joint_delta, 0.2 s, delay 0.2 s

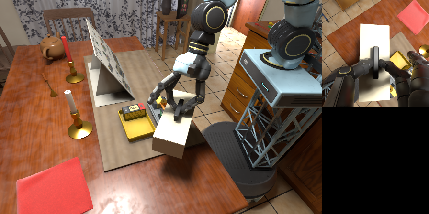R joints 5 17 31 130 18 16 29, 555 282 223, 22 35 -91, 92 -39 7, 8, tips 0 -16 174, 30 95 176, 0 16 177, -30 95 176. Torso joints 470. Camera 681 741 648, -10 -72 -68, -100 7 7

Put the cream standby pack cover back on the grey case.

R588494481479599626183492t500531482i500500500m500450466r500500500
